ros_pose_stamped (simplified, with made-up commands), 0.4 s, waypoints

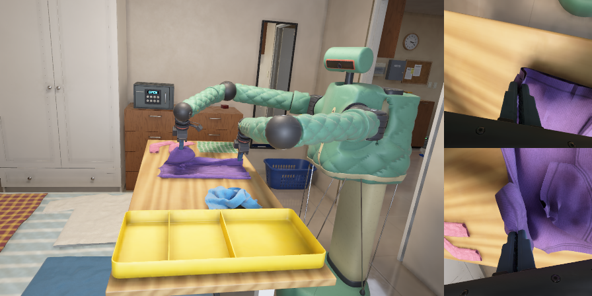R 871 -64 115, 0 -39 -92, -1 92 -39, 3. L 562 -80 55, 0 -40 -92, 1 92 -40, 5. Base. Camera 917 1413 546, -16 -95 -28, -99 15 7
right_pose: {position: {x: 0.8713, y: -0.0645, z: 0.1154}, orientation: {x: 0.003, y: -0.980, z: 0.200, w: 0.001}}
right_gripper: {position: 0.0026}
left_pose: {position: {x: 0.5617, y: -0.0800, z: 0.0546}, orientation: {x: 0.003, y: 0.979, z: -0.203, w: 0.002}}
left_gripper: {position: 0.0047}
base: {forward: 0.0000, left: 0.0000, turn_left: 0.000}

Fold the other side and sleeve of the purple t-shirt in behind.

right_pose: {position: {x: 0.8714, y: -0.0194, z: 0.1013}, orientation: {x: 0.002, y: -0.959, z: 0.284, w: 0.001}}
right_gripper: {position: 0.0032}
left_pose: {position: {x: 0.5619, y: -0.0604, z: 0.0486}, orientation: {x: 0.002, y: 0.959, z: -0.284, w: -0.001}}
left_gripper: {position: 0.0043}
base: {forward: 0.0000, left: -0.0001, turn_left: 0.000}
